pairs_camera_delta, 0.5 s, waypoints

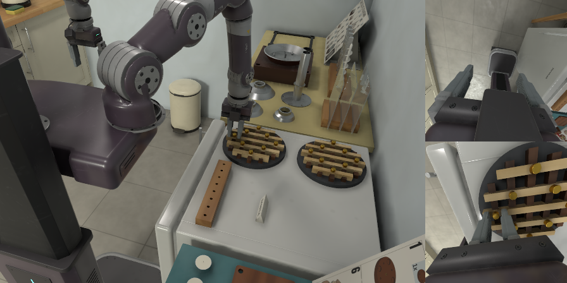R 76 -30 1100, -4 78 62, 97 19 -18, 24. L -410 -260 1075, -3 79 62, 96 19 -19, 94. Base. Camera 704, 3 -79 -62

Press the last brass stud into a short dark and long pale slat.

R: position x=+3 y=-57 z=-43 grip=+70 | L: position x=+0 y=+0 z=+0 rotation rx=+0.1 ry=+0.0 rz=-0.1 | base forward=+0 left=+0 turn_left=+0.0
